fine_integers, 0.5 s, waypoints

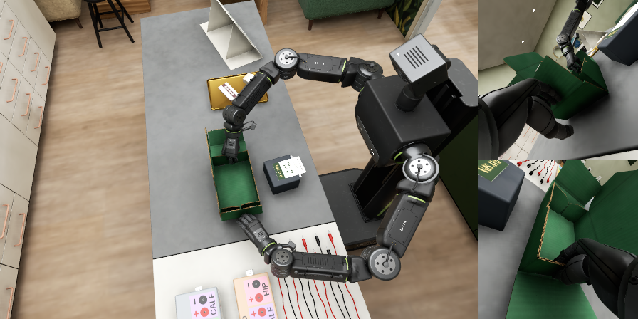R 612 -107 36, -3 -5 -100, 41 91 -5, 0, tips 9 36 104, 19 41 104, 5 49 106, -9 37 47, -18 34 41. L 620 198 74, 32 -49 -81, -22 79 -57, 49, tips 13 -8 104, 17 -70 105, 3 -71 105, -10 -71 102, -23 -73 92. Base. Camera 679 547 1156, -6 -50 -86, -98 20 -4
61245,-10683,3622,-6490,-30576,792,0,916,3577,10385,1926,4122,10351,497,4905,10555,-887,3687,4740,-1810,3412,4065,61957,19819,7428,-4522,27390,-8234,4915,1259,-842,10443,1748,-6976,10518,286,-7059,10485,-1014,-7131,10229,-2338,-7305,9190,0,0,0

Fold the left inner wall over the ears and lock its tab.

61139,-10924,2383,-6462,-30231,933,0,1851,7168,8037,1566,2728,9600,422,3031,9467,-887,3651,4716,-1808,3474,4237,62049,15639,9740,-3202,27809,-8473,5003,1255,-852,10443,1768,-7092,10528,347,-7072,10491,-1016,-7117,10227,-2352,-7316,9189,4,-5,0
